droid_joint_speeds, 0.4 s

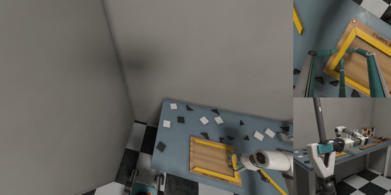R joints 121 96 -92 103 -95 104 96, 434 -549 23, 0 -11 -99, 1 99 -11, 35, tips 0 -23 200, 20 12 199, -21 12 199. Torso joints 161. Base. Camera 277 6 861, 54 13 -83, 23 -97 -1

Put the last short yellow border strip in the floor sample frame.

[0.01, -0.01, 0.02, 0.00, 0.01, 0.02, 0.01, 0.80, 0.000, 0.000, 0.000, 0.003, -0.002, 0.000, 0.000, 0.000, 0.000, 0.000, 0.000, 0.000, 0.000]
